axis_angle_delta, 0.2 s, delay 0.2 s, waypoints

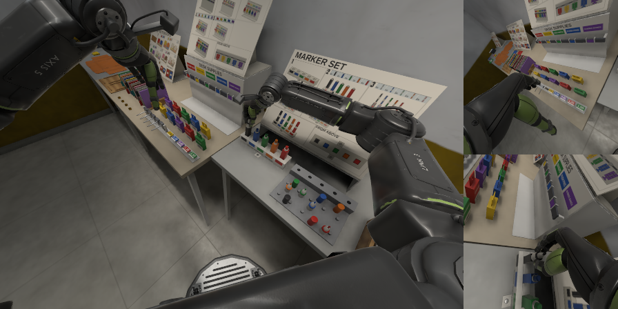R 612 -208 111, 0 0 -100, 99 12 0, 13, tips 14 33 124, 23 61 125, 6 60 125, -10 42 57, -22 42 51. L 555 99 300, 0 0 -100, -100 0 0, 96, tips 15 12 123, 21 -106 124, 4 -106 125, -13 -107 122, -28 -104 102. Base. Camera 100 -18 522, 64 -14 -76, -21 -98 0

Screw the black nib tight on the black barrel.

right position: 0.0 0.1 0.0; rotation: 0.00 0.00 -1.00 26.0; gripper: 0.0; thumb: 0.2 1.4 -0.5; index: -0.1 -0.7 -0.2; middle: 0.0 -0.7 -0.3; ring: 0.0 0.2 -0.1; little: 0.0 0.0 0.0
left position: 0.0 0.0 0.0; rotation: -0.50 -0.87 0.04 0.1
base: 0.0 0.0 0.0
